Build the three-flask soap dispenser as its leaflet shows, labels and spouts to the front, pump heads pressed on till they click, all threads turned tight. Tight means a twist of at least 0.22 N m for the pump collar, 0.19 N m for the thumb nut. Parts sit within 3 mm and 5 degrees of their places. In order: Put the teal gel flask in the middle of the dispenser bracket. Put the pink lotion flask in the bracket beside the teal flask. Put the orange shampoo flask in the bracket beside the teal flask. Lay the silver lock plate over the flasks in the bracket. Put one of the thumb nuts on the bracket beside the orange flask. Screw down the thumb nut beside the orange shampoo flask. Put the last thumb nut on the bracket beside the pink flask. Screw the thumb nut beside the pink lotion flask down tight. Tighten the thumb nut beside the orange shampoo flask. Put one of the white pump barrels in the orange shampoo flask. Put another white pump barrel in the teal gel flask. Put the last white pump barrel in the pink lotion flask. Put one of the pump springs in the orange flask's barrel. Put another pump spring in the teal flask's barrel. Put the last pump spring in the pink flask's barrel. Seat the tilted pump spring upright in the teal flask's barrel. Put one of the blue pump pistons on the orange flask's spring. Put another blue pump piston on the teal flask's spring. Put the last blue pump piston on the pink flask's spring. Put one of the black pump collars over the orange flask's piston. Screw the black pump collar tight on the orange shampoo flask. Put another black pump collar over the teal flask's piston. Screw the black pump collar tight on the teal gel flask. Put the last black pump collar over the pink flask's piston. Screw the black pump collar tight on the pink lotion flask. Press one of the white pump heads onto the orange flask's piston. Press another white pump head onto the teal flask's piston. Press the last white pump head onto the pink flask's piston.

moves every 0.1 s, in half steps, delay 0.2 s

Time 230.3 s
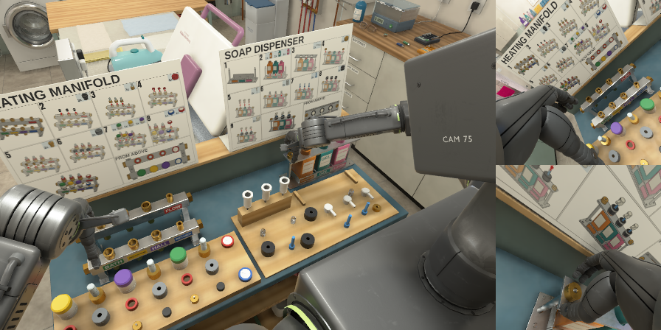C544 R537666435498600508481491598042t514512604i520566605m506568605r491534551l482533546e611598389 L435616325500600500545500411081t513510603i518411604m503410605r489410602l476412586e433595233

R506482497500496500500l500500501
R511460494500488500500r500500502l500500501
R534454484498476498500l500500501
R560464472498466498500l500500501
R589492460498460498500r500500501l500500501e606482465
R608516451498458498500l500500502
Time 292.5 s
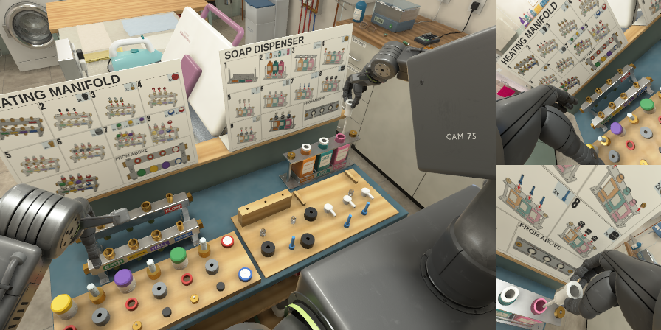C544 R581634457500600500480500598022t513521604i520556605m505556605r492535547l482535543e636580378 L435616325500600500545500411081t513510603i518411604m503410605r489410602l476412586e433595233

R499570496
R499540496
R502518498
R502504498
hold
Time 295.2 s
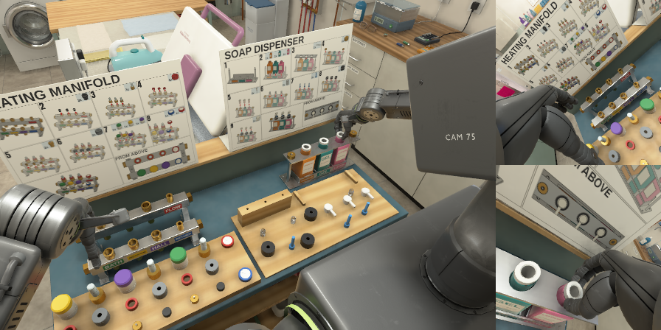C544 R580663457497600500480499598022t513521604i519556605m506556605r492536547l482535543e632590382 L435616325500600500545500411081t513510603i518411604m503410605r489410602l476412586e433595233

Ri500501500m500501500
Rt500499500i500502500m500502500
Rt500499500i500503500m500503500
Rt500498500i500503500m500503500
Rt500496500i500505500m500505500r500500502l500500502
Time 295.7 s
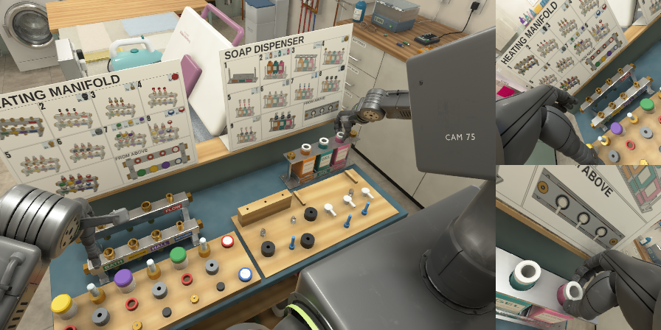C544 R580663457497600500480499598027t513518605i520558605m506558605r492536547l482535543e632590382 L435616325500600500545500411081t513510603i518411604m503410605r489410602l476412586e433595233

Rt500497500r500499503l500499503
Rr500498506l501498503
Rl500499504
R499486496r500500503
R497466492r500500502l500500503
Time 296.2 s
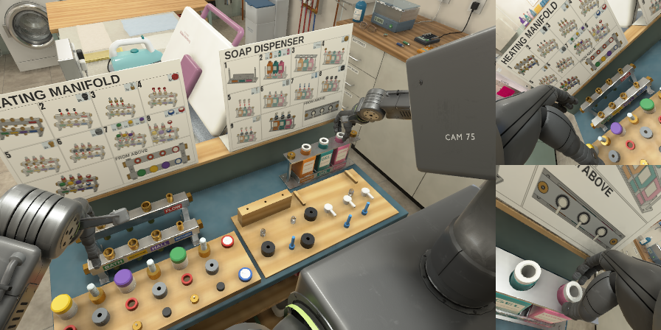C544 R580663457497600500480499598035t512515605i520563605m506563605r492534552l482533546e632590382 L435616325500600500545500411081t513510603i518411604m503410605r489410602l476412586e433595233

R486454474r500500502
R465458443500500498500e513478492
R446480415e511480492
R436504401i500501501
R433524397
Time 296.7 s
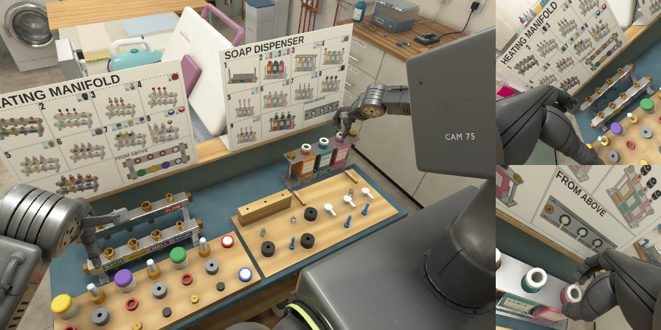C544 R575656450498600501480499598035t513515605i520563605m506563605r492534555l482533550e635587380 L435616325500600500545500411081t513510603i518411604m503410605r489410602l476412586e433595233

R431532398m500501500
R431536396
R433536395
R433536395500498498500e457516523
R433534397e446516527
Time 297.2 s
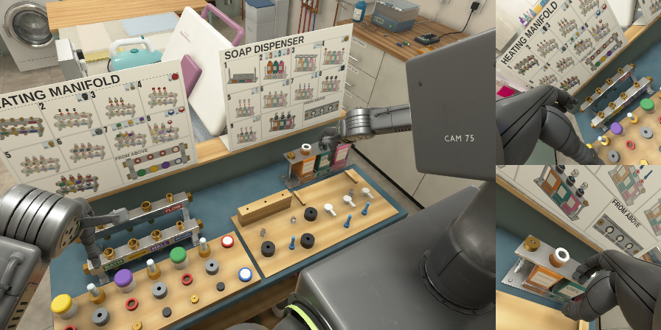C544 R562662430498600501480499598036t513515605i520564606m506564605r492534555l482533550e634589381 L435616325500600500545500411081t513510603i518411604m503410605r489410602l476412586e433595233

R433536397e435516526
R433538397498500500500e427524526
R436540401
R439546406
R449552419
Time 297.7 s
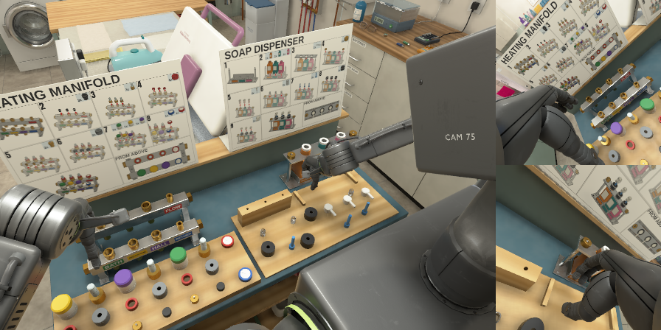C544 R546670407499600501480499598036t513515605i520564606m506564605r492534555l482533550e622593386 L435616325500600500545500411081t513510603i518411604m503410605r489410602l476412586e433595233

R462558437
R475558459e446540503
R488556476
R496542488500500500500
R499524494
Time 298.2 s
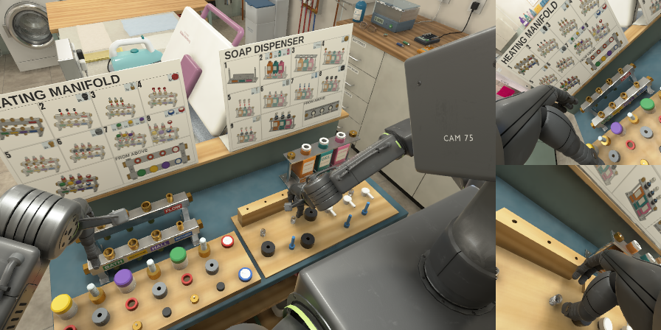C544 R537682393499600500480500598036t513515605i520564606m506564605r492534555l482533550e607602389 L435616325500600500545500411081t513510603i518411604m503410605r489410602l476412586e433595233

R502508498
hold
hold
R504512499t500503500i500496500m500498501
R506522499t500509500i500490500m500492501
R506526499t500512500i500486500m500488500
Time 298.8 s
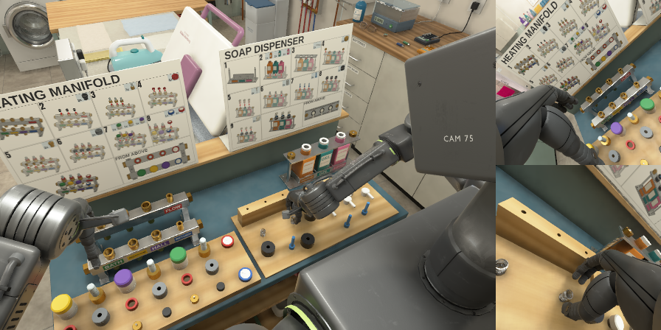C544 R536686392500600500480500598036t513515605i520564606m506564605r492534555l482533550e604606389 L435616325500600500545500411081t513510603i518411604m503410605r489410602l476412586e433595233

R506518499t500512500i500492500m500487500
R504510497t500504500i500493500m500494500
Rt500504500m500496500
Rt500503499i500496499m499498499
R502500500t501508497i499496498m499496498r500500498l500500498
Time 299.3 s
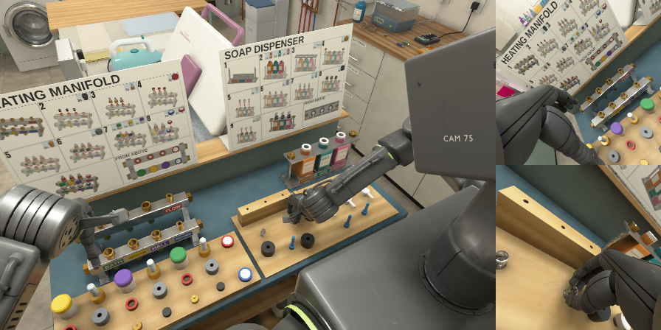C544 R537691392500600500480500598011t513527605i520551606m506551606r492534555l482533550e604608388 L435616325500600500545500411081t513510603i518411604m503410605r489410602l476412586e433595233

hold
Rt501508498i499495499m500496499r500500497l501500498
Rm500496499l501501498
R502494500500498500500t500507498r500500498
R502474500i499495498r500500498l500500498
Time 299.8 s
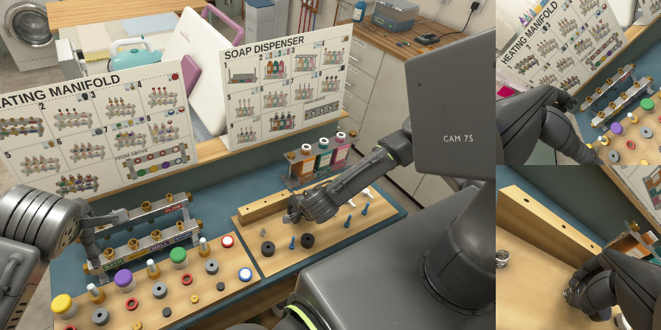C544 R537691392500600500480500598008t513528604i520549606m505549605r492534552l482533548e604608388 L435616325500600500545500411081t513510603i518411604m503410605r489410602l476412586e433595233

R502446502500494500500e513462506
R506418515500492500500r500500498l500500498e525440506
R512400537500488500500
R521406568500486500500
R527422593500486500500r499501499l500501499
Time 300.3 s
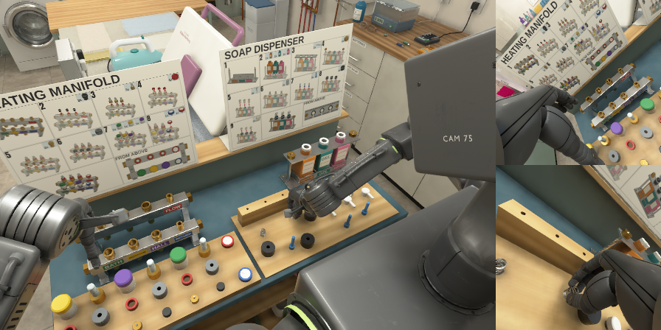C544 R537683393500600500477500597008t513528604i520548606m505549605r492534550l482533545e606603389 L435616325500600500545500411081t513510603i518411604m503410605r489410602l476412586e433595233

R532434610500486500500
R533440616500486500500e548456486
R533442616500486500500e535460488
R533442616500486500500e525462490
R530440615500486500500
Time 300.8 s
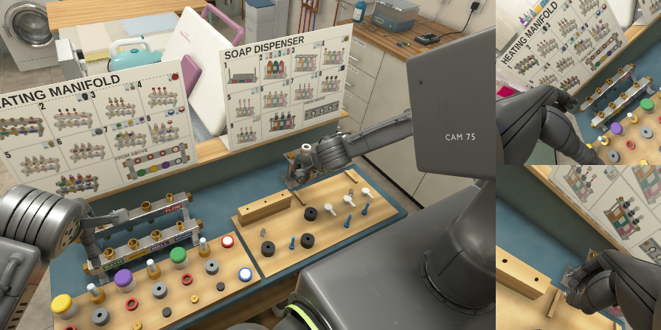C544 R542666412500600500467500594008t513528604i520548606m505549605r491535549l482535544e619590387 L435616325500600500545500411081t513510603i518411604m503410605r489410602l476412586e433595233

R529446609502488502500
R524468589502488502500
R520492562502490502500
R512504535502494500500
hold
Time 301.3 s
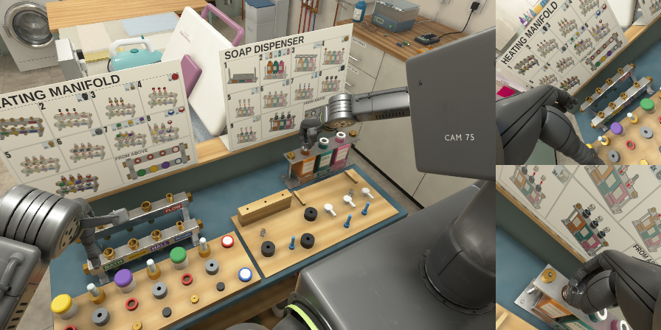C544 R548655437500600499458500591008t513528604i520548606m505549605r491535548l482535544e623584385 L435616325500600500545500411081t513510603i518411604m503410605r489410602l476412586e433595233

hold
hold
hold
hold
R502500498
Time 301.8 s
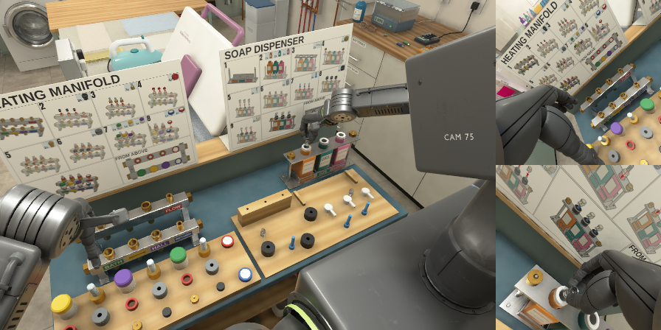C544 R549656441500600500455500589008t513528604i520548606m505549605r491535548l482535544e622585386 L435616325500600500545500411081t513510603i518411604m503410605r489410602l476412586e433595233

R501502496
hold
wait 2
R502502500500500498500
R500506502499500496500
R500510502
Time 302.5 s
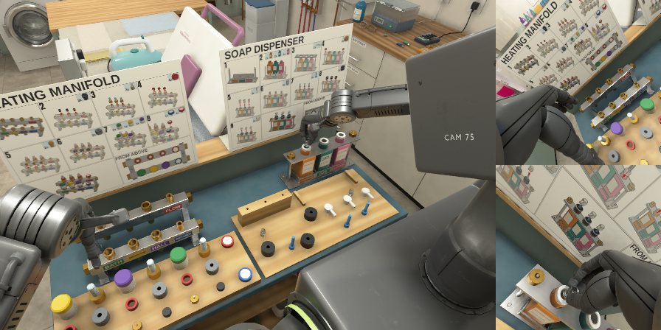C544 R549656441500600500455500589008t513528604i520548606m505549605r491535548l482535544e622585386 L435616325500600500545500411081t513510603i518411604m503410605r489410602l476412586e433595233

R500512500
R502514498500500498500
R502514498
R502512498
R502508498
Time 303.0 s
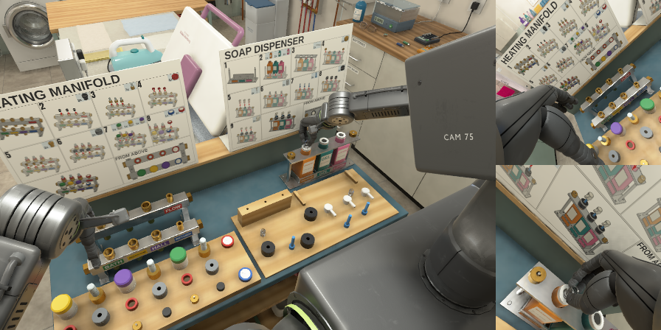C544 R549659441502600500455502589008t513528604i520548606m505549605r491535548l482535544e620586386 L435616325500600500545500411081t513510603i518411604m503410605r489410602l476412586e433595233

R502504498t499507498m500496498r500501500
hold
hold
hold
Rt500504499i499498499m500498499
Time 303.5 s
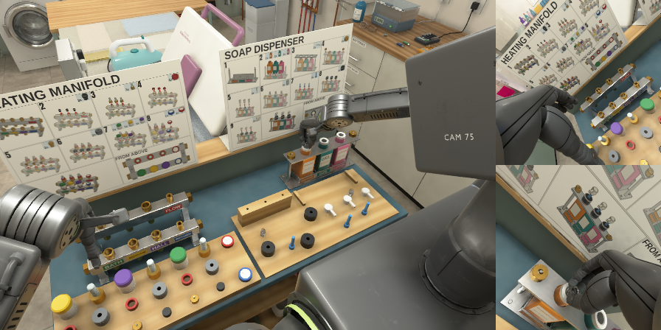C544 R549660441503600500455502589008t512528604i520548605m505549605r491535548l482535544e620587387 L435616325500600500545500411081t513510603i518411604m503410605r489410602l476412586e433595233

Rt501500500i500501500m500499500
Rt500499500m500501500
Rt500499500i500502500m500502500
Rt500498500i500502500m500503500
Rt500497500i500503500m500503500
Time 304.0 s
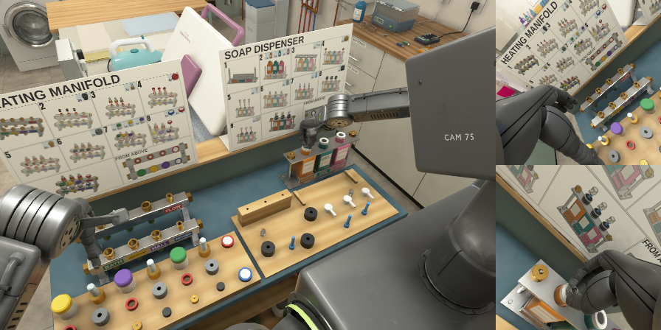C544 R549660441503600500455502589011t512526604i520550606m505550606r491536548l482535544e620587387 L435616325500600500545500411081t513510603i518411604m503410605r489410602l476412586e433595233

Rt500492500i500509500m500509500r500499502l500499502
Rt500492500i500510500m500510500r500499504l500499503
Ri500508500
Rm500503500r500500503
Rl500500501
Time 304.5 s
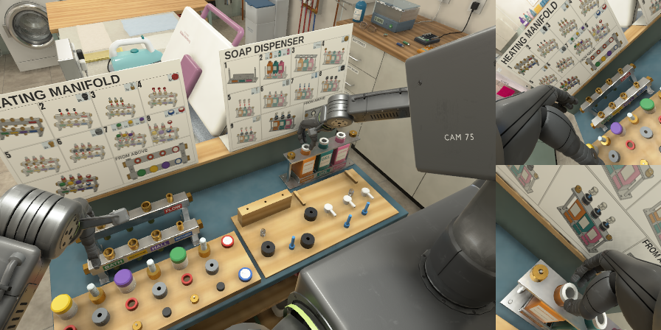C544 R549660441503600500455502589028t512519604i520559606m505560606r491534551l482534546e620587387 L435616325500600500545500411081t513510603i518411604m503410605r489410602l476412586e433595233

Rr500500502l500500501
R499488496500498500500l500500501
R496468490500494502500t501500500l500500501e504480497
R485466470500486502500r500500501l500500501
R468484440500480502500l500500501
R454512414498476500500l501500501
